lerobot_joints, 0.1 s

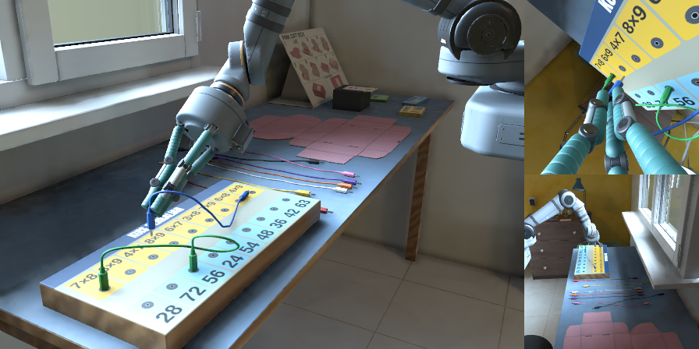R joints -51 28 53 104 86 51 110, 528 500 123, 9 78 -62, -14 -61 -78, 7. Torso joints 725. Camera 57 1030 430, 45 -82 -35, -88 -48 0
{"j1.pos": -51.2, "j2.pos": 28.1, "j3.pos": 53.3, "j4.pos": 103.8, "j5.pos": 85.9, "j6.pos": 51.2, "j7.pos": 110.0, "grip.pos": 6, "t1.pos": 725.5}

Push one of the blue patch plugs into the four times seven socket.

{"j1.pos": -52.2, "j2.pos": 29.1, "j3.pos": 57.4, "j4.pos": 102.4, "j5.pos": 88.9, "j6.pos": 51.5, "j7.pos": 105.2, "grip.pos": 0, "t1.pos": 725.5}
